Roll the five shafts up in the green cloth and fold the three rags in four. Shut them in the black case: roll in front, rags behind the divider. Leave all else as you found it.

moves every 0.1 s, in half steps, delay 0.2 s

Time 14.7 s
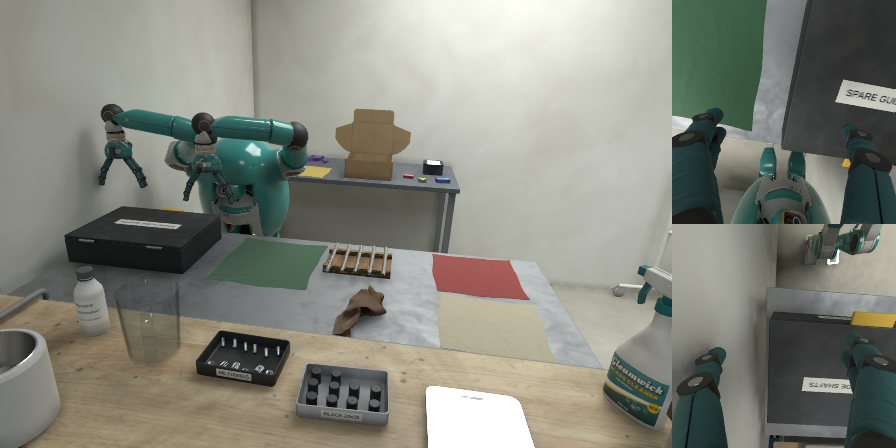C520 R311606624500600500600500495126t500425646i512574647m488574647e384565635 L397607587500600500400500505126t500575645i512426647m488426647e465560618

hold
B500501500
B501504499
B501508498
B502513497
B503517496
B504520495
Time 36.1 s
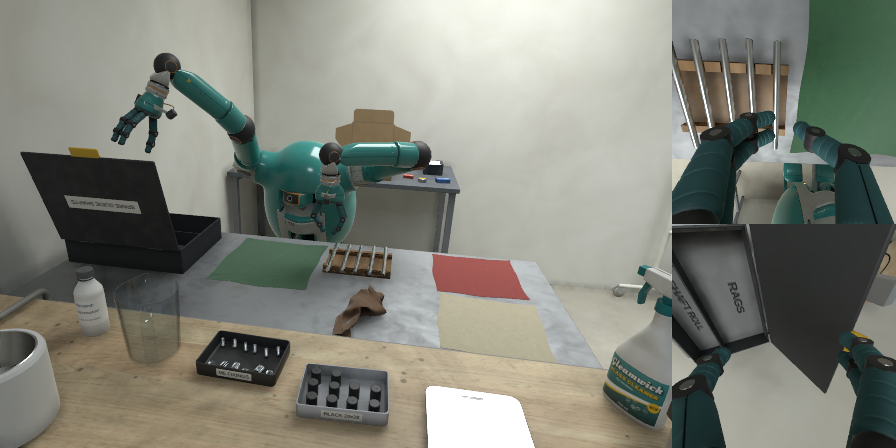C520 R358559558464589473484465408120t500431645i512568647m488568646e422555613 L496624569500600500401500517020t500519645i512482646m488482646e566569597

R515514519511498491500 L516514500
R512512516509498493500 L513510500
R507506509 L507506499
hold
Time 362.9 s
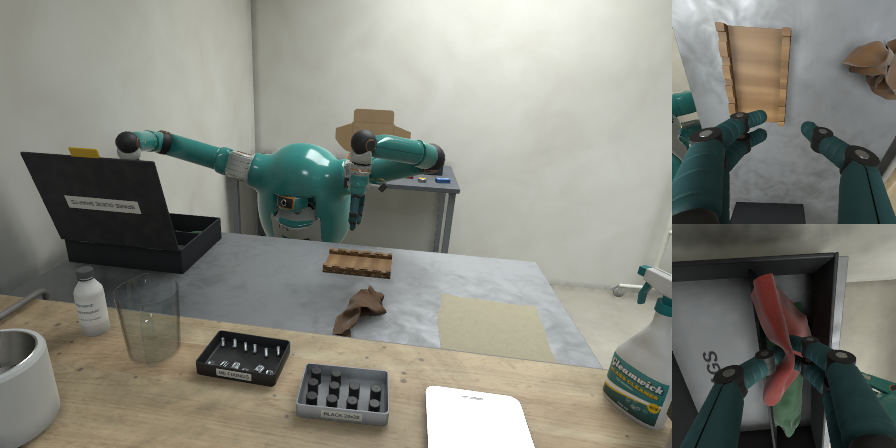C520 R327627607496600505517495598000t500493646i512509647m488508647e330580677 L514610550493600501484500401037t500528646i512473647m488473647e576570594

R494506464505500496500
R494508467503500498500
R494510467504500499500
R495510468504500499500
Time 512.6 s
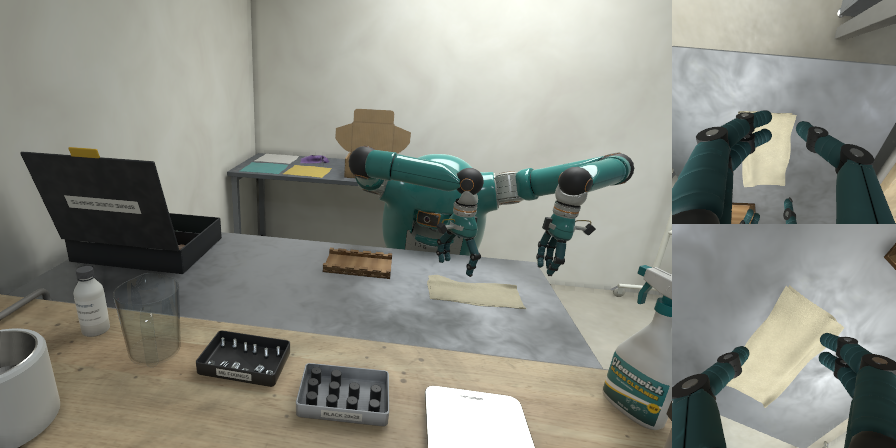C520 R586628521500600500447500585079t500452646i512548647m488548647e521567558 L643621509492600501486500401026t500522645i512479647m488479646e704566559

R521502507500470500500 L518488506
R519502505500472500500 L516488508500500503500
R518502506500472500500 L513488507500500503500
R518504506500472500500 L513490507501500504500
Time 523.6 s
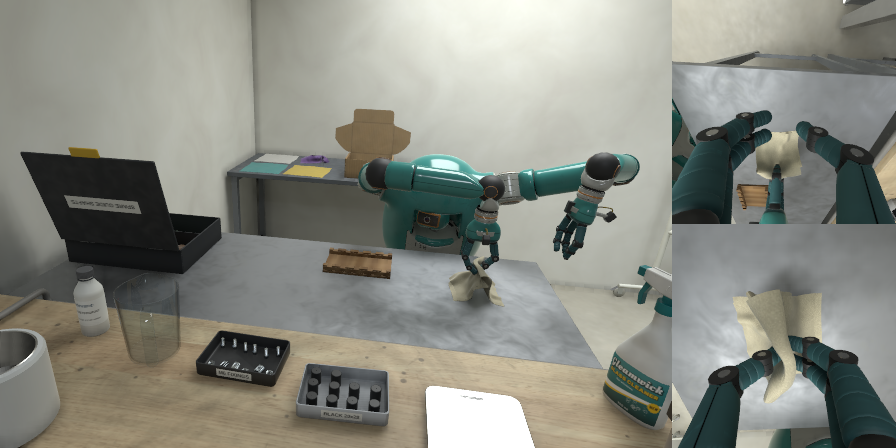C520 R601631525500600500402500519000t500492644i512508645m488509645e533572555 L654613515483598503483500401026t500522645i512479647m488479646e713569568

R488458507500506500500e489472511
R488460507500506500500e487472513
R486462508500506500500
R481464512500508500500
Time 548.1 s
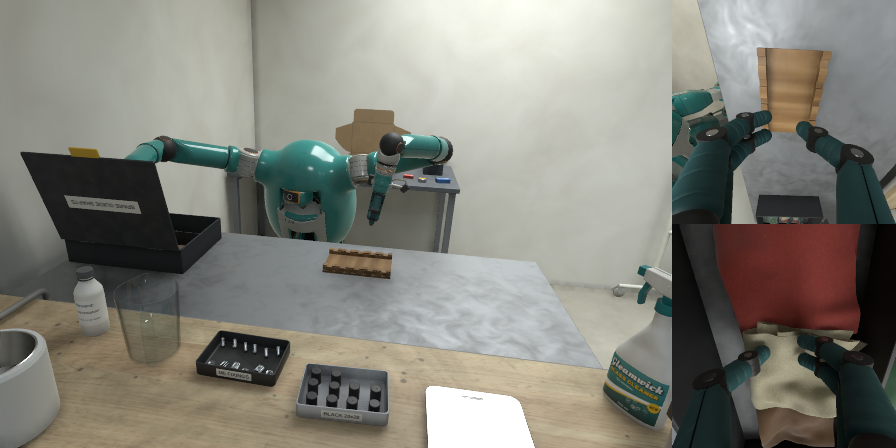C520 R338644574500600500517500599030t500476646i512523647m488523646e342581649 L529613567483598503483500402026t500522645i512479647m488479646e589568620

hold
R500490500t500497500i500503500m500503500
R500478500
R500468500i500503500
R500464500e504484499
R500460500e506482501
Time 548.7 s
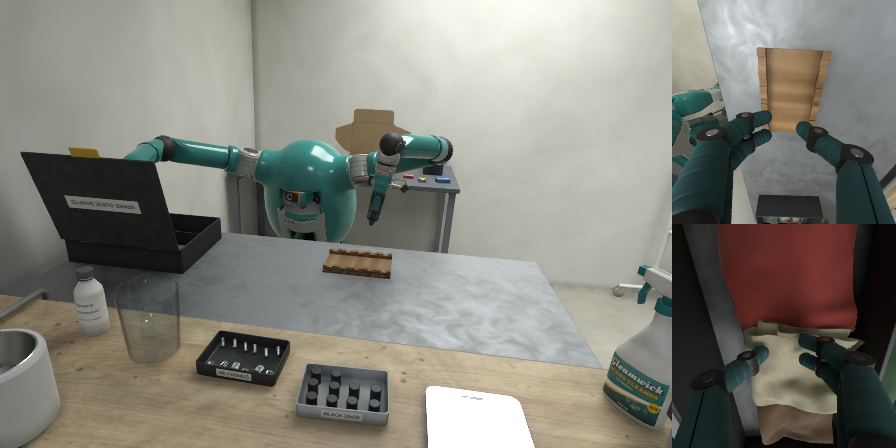C520 R338642574500600500517500599035t500474646i512525647m488525646e342580649 L529613567483598503483500402026t500522645i512479647m488479646e589568620

R503456498497500500500e504482505
R506450498494500502500
R508442497491500505500
R508438497488500504500
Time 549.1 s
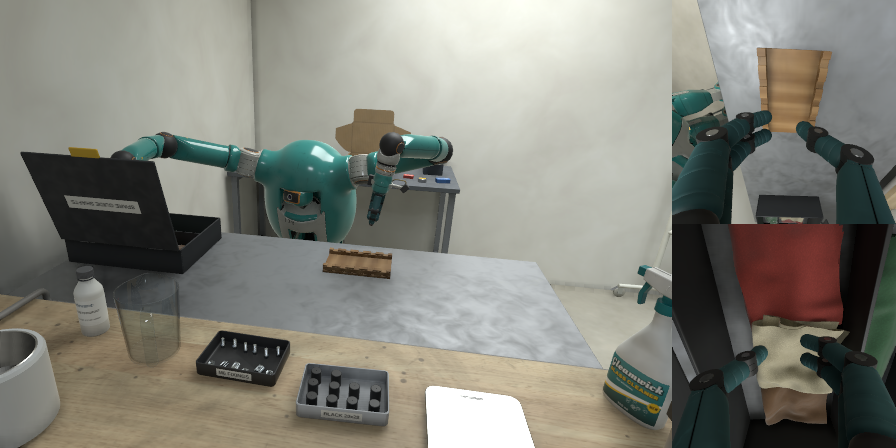C520 R339632574500600498517502598036t500473646i512526647m488526646e342576650 L529613567483598503483500402026t500522645i512479647m488479646e589568620

R509438495488500504500
R509434493487500505500
R510428490483502508500
R511424489483502511500
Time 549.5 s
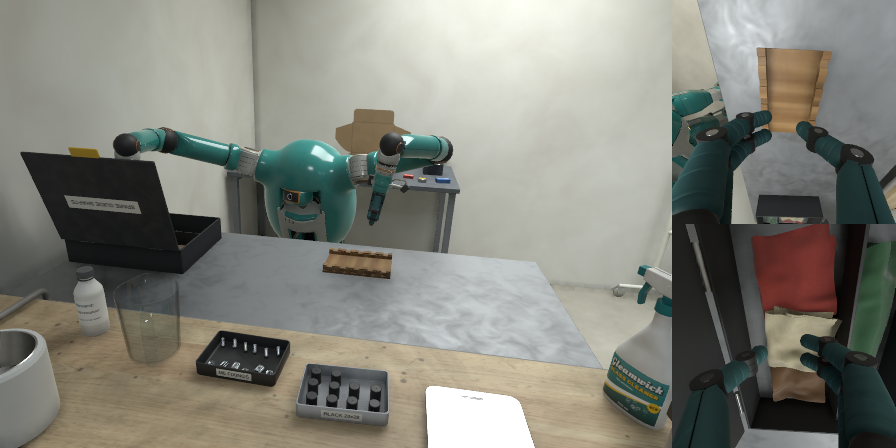C520 R340619573496599490517511598036t500473646i512526647m488526646e342572653 L529613567483598503483500402026t500522645i512479647m488479646e589568620

R513424487483502511500
R511432489485502510500
R508446491488500507500
R505468493492500503500
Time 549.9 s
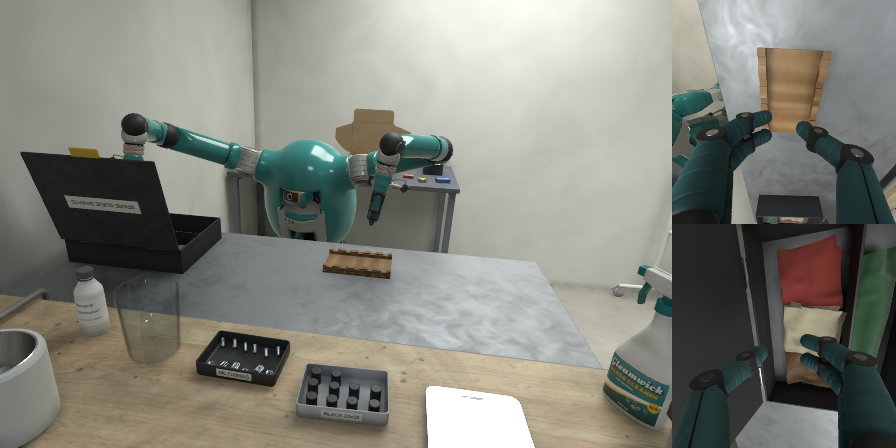C520 R343603570489597477517525595036t500473646i512526647m488526646e343568654 L529613567483598503483500402026t500522645i512479647m488479646e589568620

hold
hold
hold
R499480493495500504500t500492500i500508500m500508500
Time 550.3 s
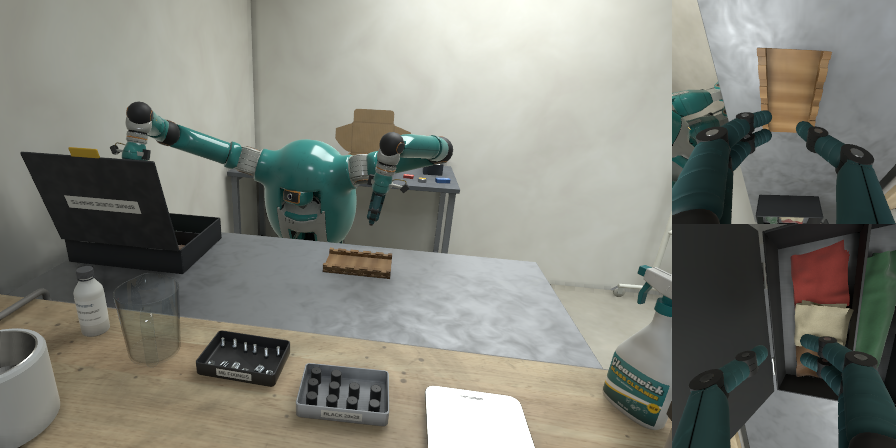C520 R343597569487595473517529594036t500473646i512526647m488526646e344567654 L529613567483598503483500402026t500522645i512479647m488479646e589568620

R502458486489502506500t500483500i500517500m500517500e510482497
R504442482488502507500t500482500i500518500m500518500
R505434481486504508500
R504430479485504510500
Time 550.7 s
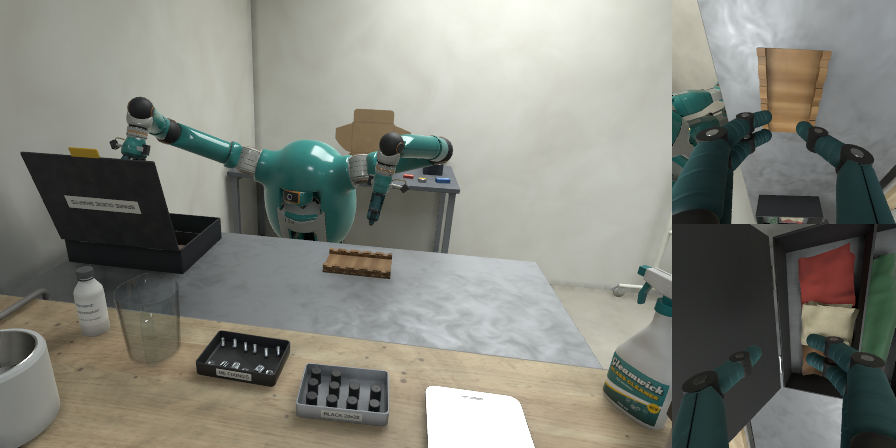C520 R344590566483593467516535592063t500459646i512539647m488539647e346564654 L529613567483598503483500402026t500522645i512479647m488479646e589569620

R504432476482504509500
R503436475483504508500
R502442473486502508500
R501450472486502508500
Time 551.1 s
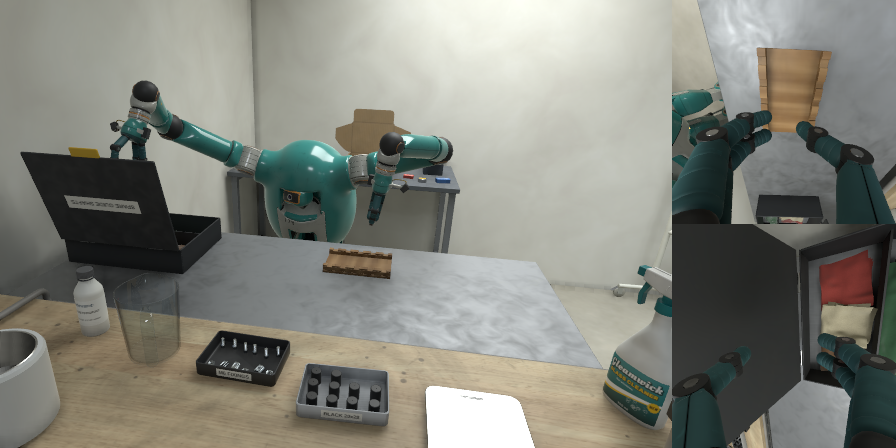C520 R344575561476587457516547587074t500454646i512545647m488545647e349560651 L529613567483598503483500402026t500522645i512479647m488479646e589569620

R501454469486504508500
R500460467488504507500
R500460462488502507500
R499462460488502507500
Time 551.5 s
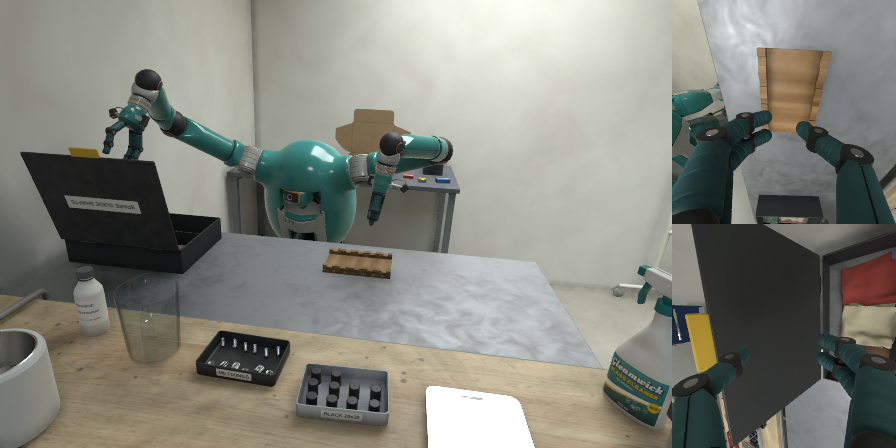C520 R344565554471581450515556582074t500454646i512545647m488545647e354557646 L529613567483598503483500402026t500522645i512479647m488479646e589569620

R499466460489502506500
R498468461489502506500
R499472463489502506500
R499476470491502505500
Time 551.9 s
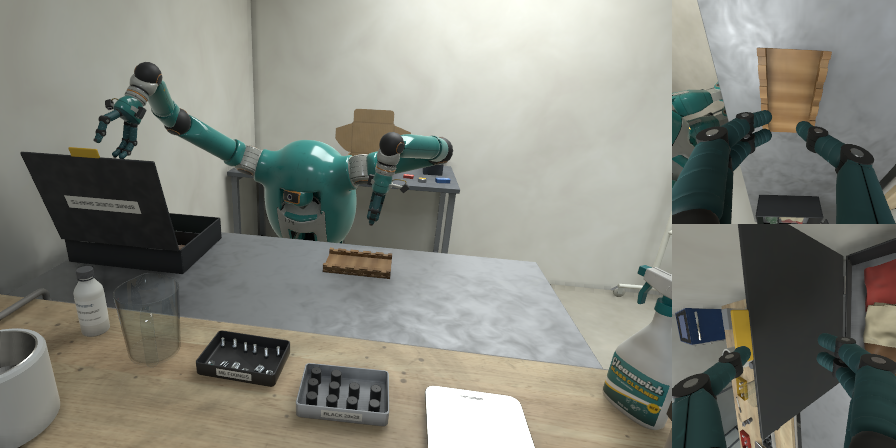C520 R344557546467576444514563577074t500454646i512545647m488545647e361554640 L529613567483598503483500402026t500522645i512479647m488479646e589569620

R499480476494502505500
R499488486
R501496494
hold
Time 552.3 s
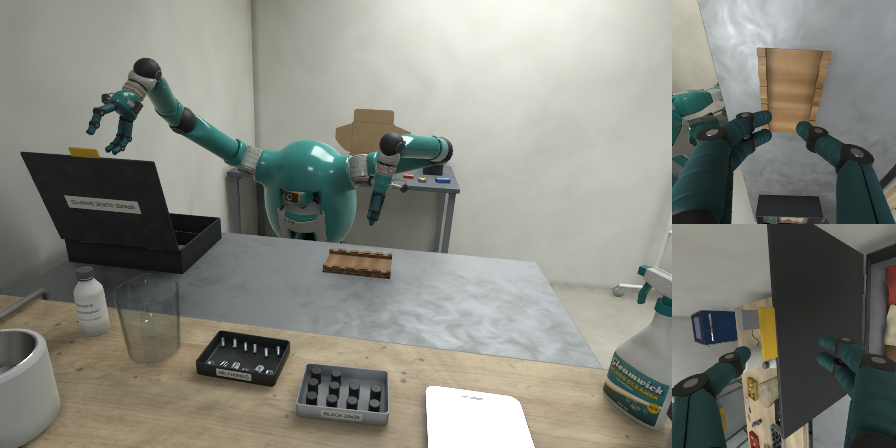C520 R343553540464572441513566574074t500454646i512545647m488545647e366553636 L529613567483598503483500402026t500522645i512479647m488479646e589569620

hold
R496508495
R493516488
R491520482
R490522480
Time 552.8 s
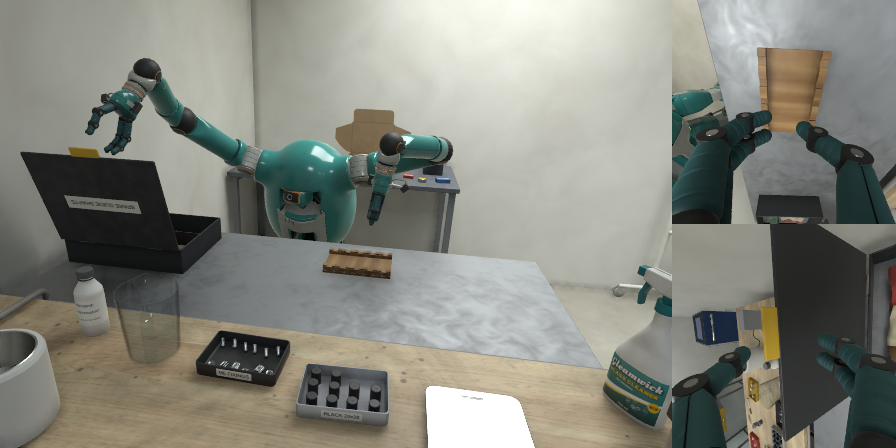C520 R343554539463572441513567574074t500454646i512545647m488545647e366553636 L529613567483598503483500402026t500522645i512479647m488479646e589569620

R490524480
R490526480
R488524479
R490522480
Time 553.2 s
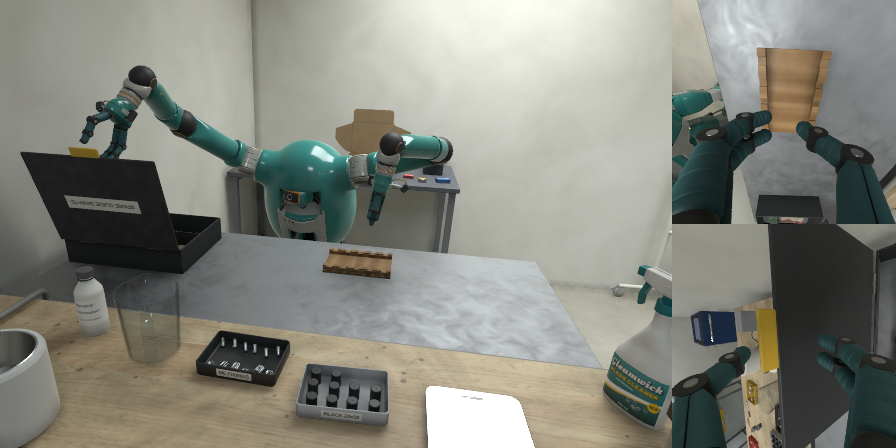C520 R340559535463572441513567574074t500454646i512545647m488545647e366556633 L529613567483598503483500402026t500522645i512479647m488479646e589569620

R492518483
R493514488
R495510494
hold
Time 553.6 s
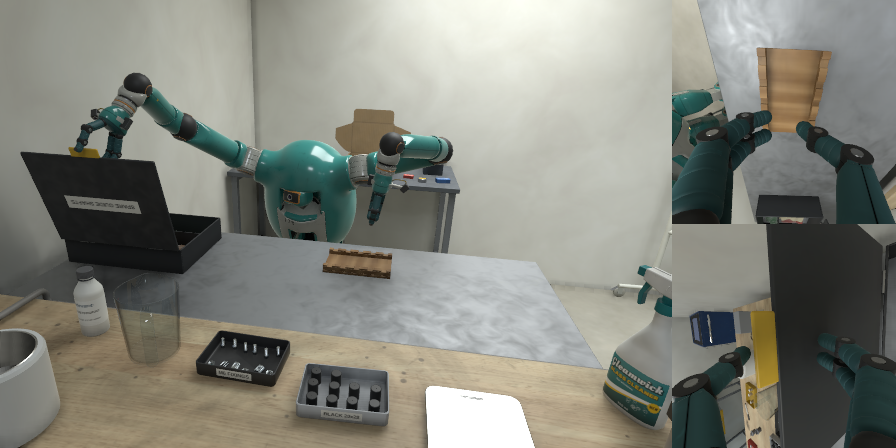C520 R339563531463572441513567574074t500454646i512545647m488545647e367557631 L529613567483598503483500402026t500522645i512479647m488479646e589569620

hold
hold
Rt500508500i500492500m500492500
Rt500512500i500488500m500488500
Rt500512500i500488500m500488500
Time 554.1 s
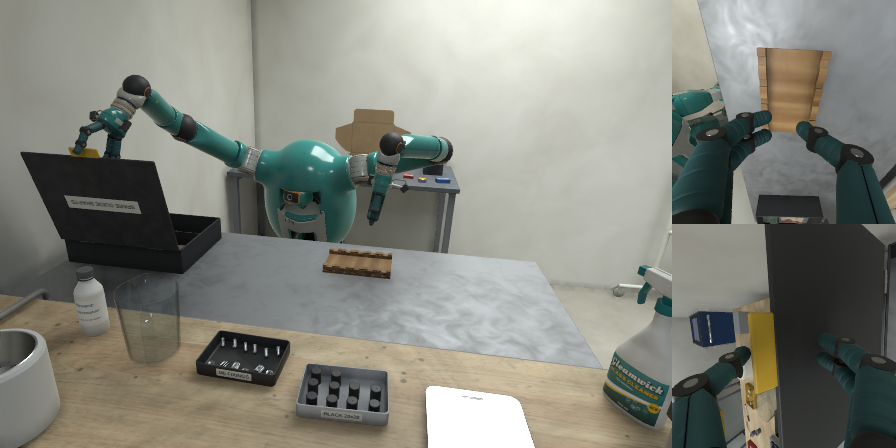C520 R338564531463572441513567574072t500455646i512544647m488544647e367558630 L529613567483598503483500402026t500522645i512479647m488479646e589569620

Rt500511500i500488500m500488500
Rt500503499i500498499m500498499
Rt500505498i500498499m500498499
Rt500508498i500497499m500497499
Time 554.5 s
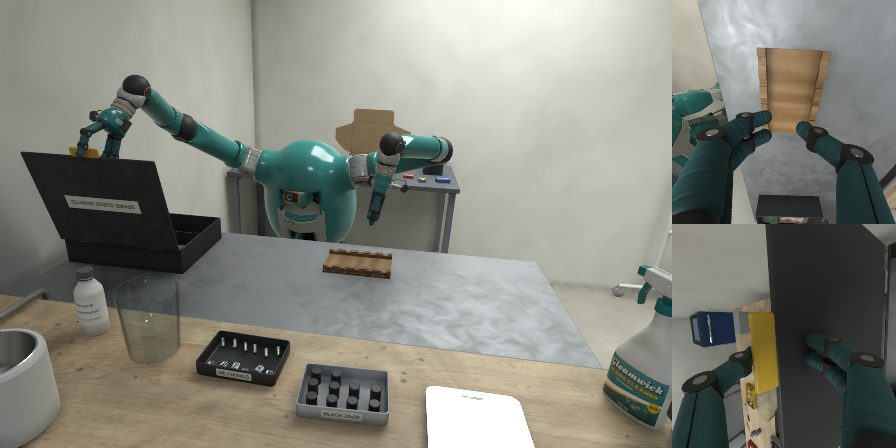C520 R338564531463572441513567573047t500467645i512531646m488531646e367558630 L529613567483598503483500402026t500522645i512479647m488479646e589569620

Ri500496499
Rt500510498i500492499m500492499
Rt500510498m500490499
Ri500495500
Ri500497500m500489499
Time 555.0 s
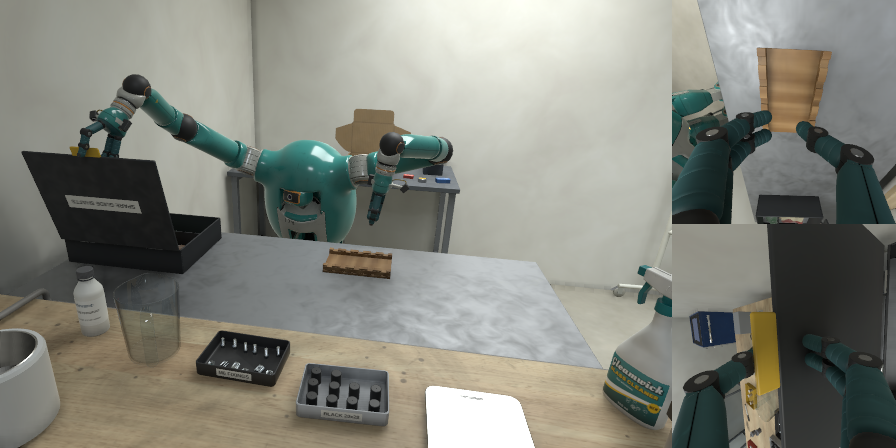C520 R338563531463572441513566574041t500471644i512526645m488531646e368558630 L529613567483598503483500402026t500522645i512479647m488479646e589569620

Rm500489498
R499504496497500500500
hold
hold
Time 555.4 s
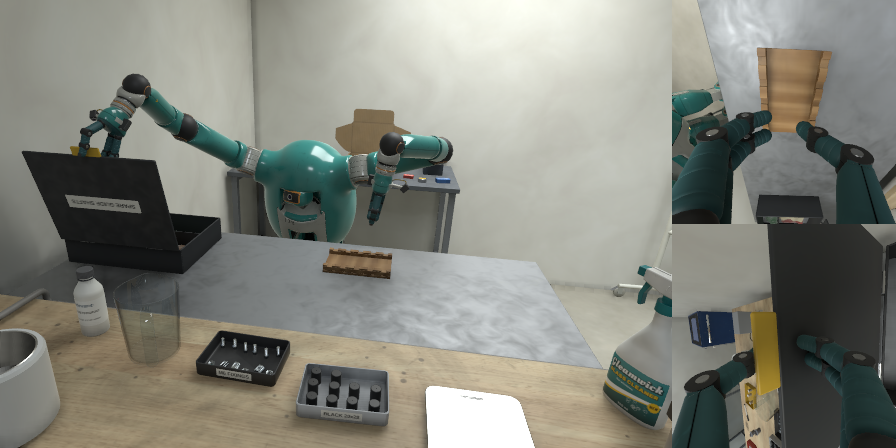C520 R338563531464572441513566574038t500471644i512522645m488531646e368558630 L529613567483598503483500402026t500522645i512479647m488479646e589569620

hold
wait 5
R501500504t500504499m500494499
R503496513497498500500t500499500m500499500
R502494519i500502500m500502500
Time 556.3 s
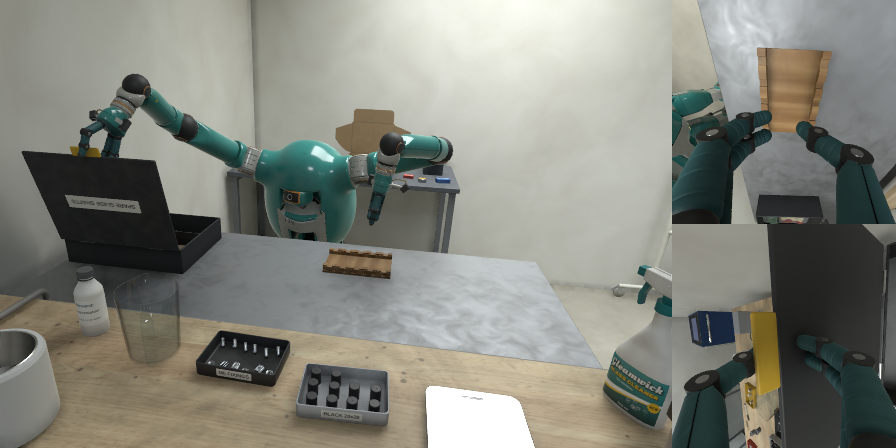C520 R338563532464572441513566574038t500471644i512522645m488531646e367558630 L529613567483598503483500402026t500522645i512479647m488479646e589569620

R503492523498498497500t500499500e475492530
R503490526m500501500
R504488528499498498500m500499500
R504492528500498497500
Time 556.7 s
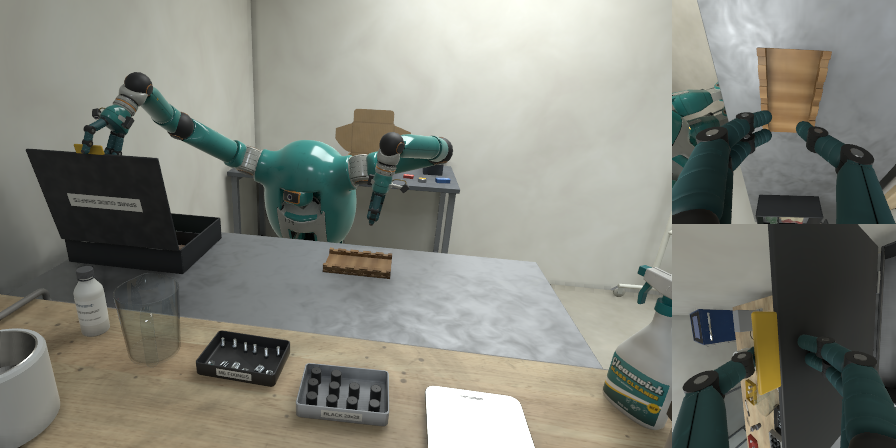C520 R339562536466572440513567573041t500470644i512523645m488532646e362556636 L529613567483598503483500402026t500522645i512479647m488479646e589569620

R504494528500498497500
R504494528500498497500
R504496528500498497500
R505496526500498497500
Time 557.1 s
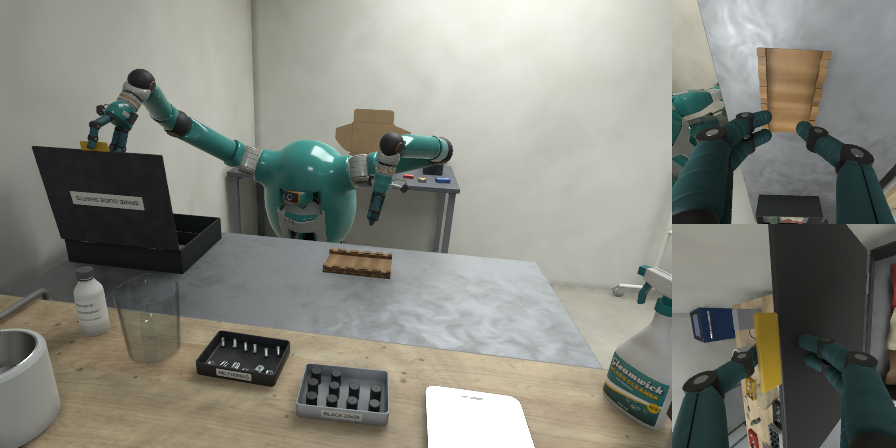C520 R340560542468573439513567573041t500470644i512524645m488531646e358556641 L529613567483598503483500402026t500522645i512479647m488479646e589569620

R504496528499498498500
R505496529499498498500
R505498532499498496500
R504500535499496496500
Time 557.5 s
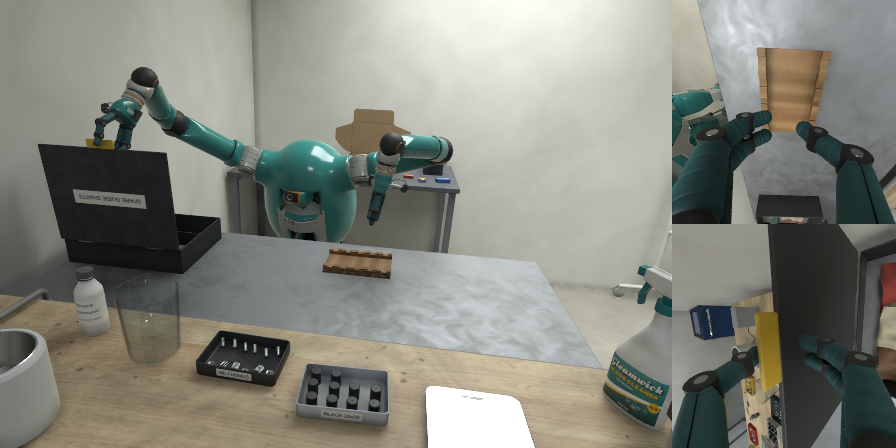C520 R341559548469573438513567573041t500470644i512524645m488531646e354557647 L529613567483598503483500402026t500522645i512479647m488479646e589569620

R504500535500496497500
R506502536502496496500
R506504541502496496500
R506506543501496494500
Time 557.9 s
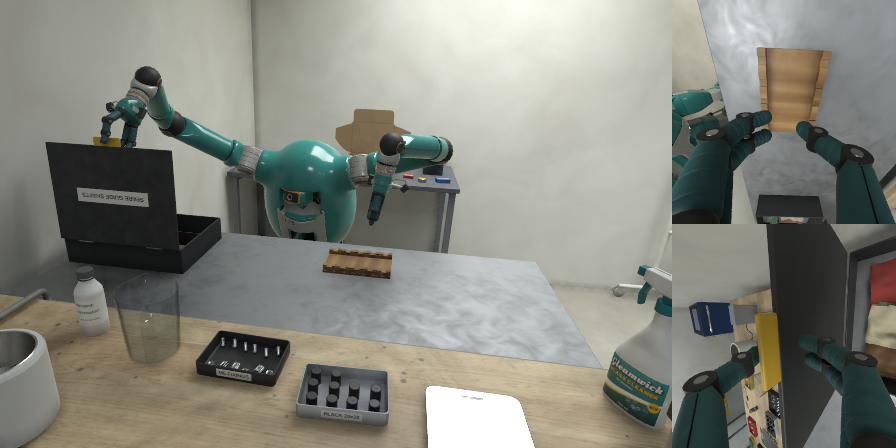C520 R342560556473573438513567573041t500470644i512524645m488531646e349558653 L529613567483598503483500402026t500522645i512479647m488479646e589569620

R506508543501496494500i500505500
R506510543502496493500t500499501i500506501
R505510545502496493500
R506510543502494493500i500503501
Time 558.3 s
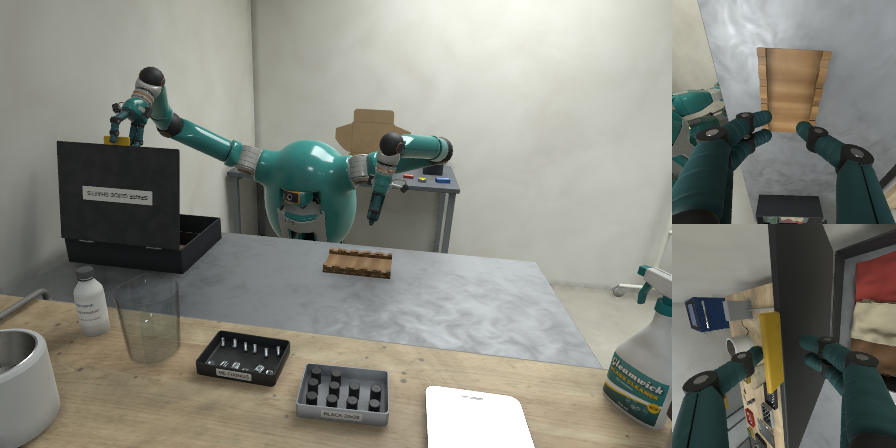C520 R344561565478575437513566574042t500470645i512527646m488531646e344561661 L529613567483598503483500402026t500522645i512479647m488479646e589569620

R506512543501494494500
R506518543501496494500
R506522546503496495500
R506522543503494495500
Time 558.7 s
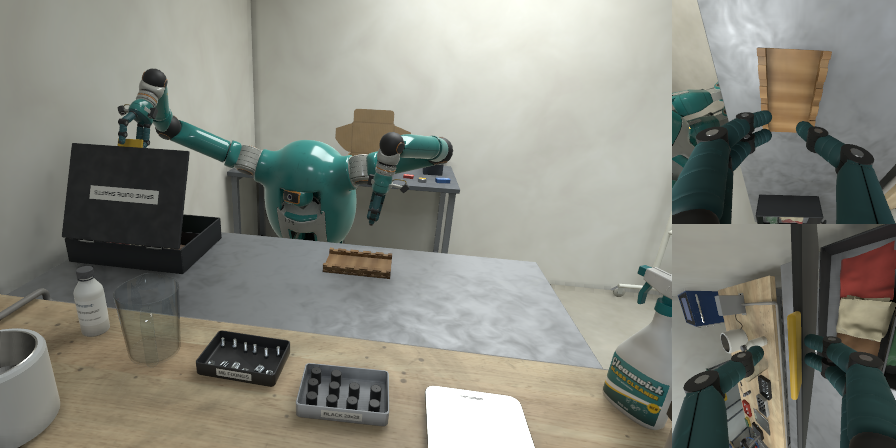C520 R345564575483576437513565575045t500469645i512530647m488531646e340565669 L529613567483598503483500402026t500522645i512479647m488479646e589569620

R505522542501494494500
R506520536501496494500
R505516529502498496500
R502508516500498497500m500499501
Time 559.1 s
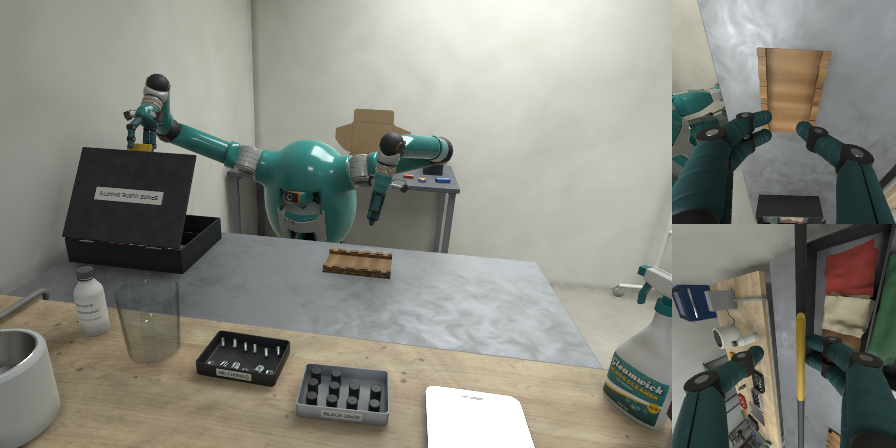C520 R347569584488577437513564576045t500469645i512531647m488531646e337569677 L529613567483598503483500402026t500522645i512479647m488479646e589569620

R501502504
hold
R500500500
R500502503t500496500i500503499m500503499
R501510512502498499500t500491500i500509500m500509499
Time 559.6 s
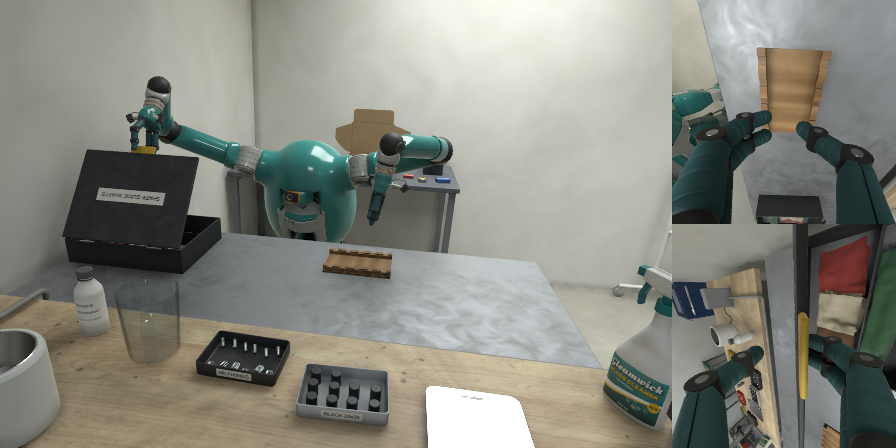C520 R347570586490577437513564576045t500469645i512531647m488531647e337570680 L529613567483598503483500402026t500522645i512479647m488479646e589569620

R503518523502498496500i500510500m500510499
R505524532501496494500i500509500m500508499
R506528536501496494500m500505499
R504530535503496495500m500502500
